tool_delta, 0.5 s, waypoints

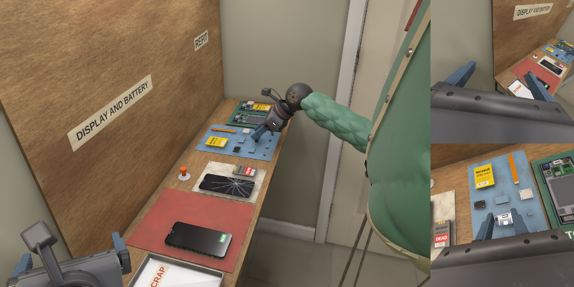R 108 624 1008, -63 75 23, 34 0 94, 37. L -231 383 317, -41 38 83, 91 13 39, 110. Base. Camera 665, -3 55 84, 100 6 0

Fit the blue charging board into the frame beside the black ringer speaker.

R496612492500500500497 L501501501 B500500500
